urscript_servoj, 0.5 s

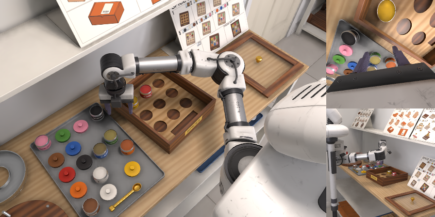R joints 52 99 -81 105 -79 96 -81, 723 17 106, 0 1 -100, -71 -71 -1, 66. Torso joints 562. Base. Camera 205 351 967, 39 -42 -82, -73 -68 1
servoj([0.8997, 1.7245, -1.4142, 1.8293, -1.3752, 1.6740, -1.4057])
rq_move(103)
set_torso([0.562])
set_base([0.000, 0.000, 0.0000])

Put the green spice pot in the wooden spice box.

servoj([0.7748, 1.7018, -1.4711, 1.8858, -1.4074, 1.6131, -1.2372])
